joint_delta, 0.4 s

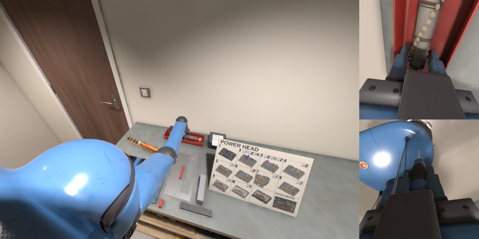R joints 4 -42 108 0 -66 1, 139 -220 617, 0 0 -100, -9 -100 0, 30. L joints 26 49 42 1 -69 -94, 710 521 850, 35 15 -93, -85 -36 -38, 40. Torso joints 634. Base. Head 40 36. Camera 97 56 1576, 62 52 -59, 64 -77 0

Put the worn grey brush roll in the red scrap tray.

R500500501500500500470 L500500499500501500515 B500500500 E500500
